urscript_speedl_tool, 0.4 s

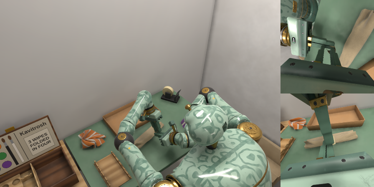R 60 1005 849, -66 44 60, 67 0 74, 2. L 64 977 858, 34 90 -29, -67 44 60, 20. Base. Camera 1087, -2 64 77, 100 4 0

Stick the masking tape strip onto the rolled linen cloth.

speedl(in_tool([0.000, 0.000, 0.000, 0.00, 0.00, 0.00]), a=5) # right
rq_move(254) # right
speedl(in_tool([-0.023, 0.001, 0.000, 0.00, 0.00, 0.00]), a=5) # left
rq_move(209) # left
set_base([0.000, 0.000, 0.000])
